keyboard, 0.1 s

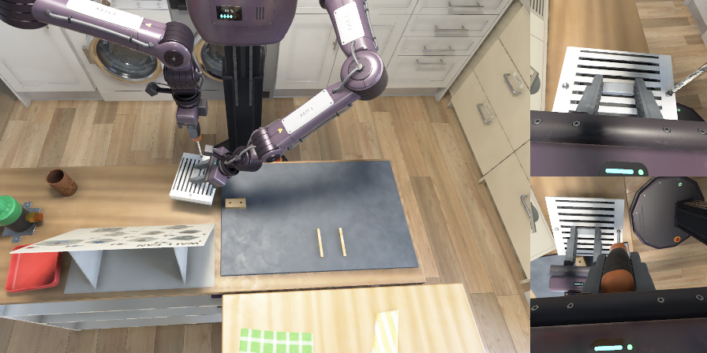R -168 764 576, 0 100 0, 3 0 100, 29. L -174 898 506, -76 63 12, 16 0 99, 39. Base. Camera 1000, 4 87 49, 100 -4 0

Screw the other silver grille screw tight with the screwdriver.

R> w1 e12 x29 L> x10
